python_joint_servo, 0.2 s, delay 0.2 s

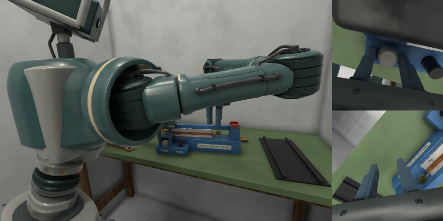R joints 102 54 -93 109 -81 93 -104, 430 -230 183, 0 0 -100, 34 94 0, 32. L joints 96 14 -108 99 -87 72 -75, 408 4 59, 1 0 -100, 37 -93 0, 40. Torso joints 356. Base. Camera -174 -484 391, 76 61 -23, 62 -78 -6
right.servo_j([1.773, 0.936, -1.628, 1.909, -1.420, 1.631, -1.819])
right.gripper.move(0.032)
left.servo_j([1.677, 0.245, -1.893, 1.726, -1.518, 1.263, -1.305])
left.gripper.move(0.040)
torso.move(0.356)
base.move(0.000, 0.000, 0.000)

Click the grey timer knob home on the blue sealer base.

right.servo_j([1.772, 0.937, -1.628, 1.909, -1.421, 1.631, -1.819])
left.servo_j([1.687, 0.247, -1.885, 1.728, -1.505, 1.276, -1.309])
